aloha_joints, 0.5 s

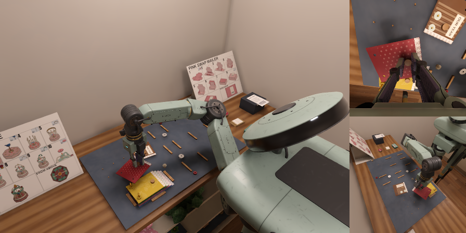R joints 32 116 -71 104 -61 100 70, 614 196 922, 1 0 -100, 15 -99 0, 16. Torso joints 500. Base. Camera -26 522 1685, 62 -51 -60, -64 -77 1
[0.564, 2.017, -1.234, 1.815, -1.058, 1.752, 1.224, 0.13, 0.500, 0.000, 0.000, 0.000]

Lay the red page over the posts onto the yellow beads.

[0.706, 2.002, -1.074, 2.067, -0.951, 1.751, 1.717, 0.08, 0.500, 0.000, 0.000, 0.000]
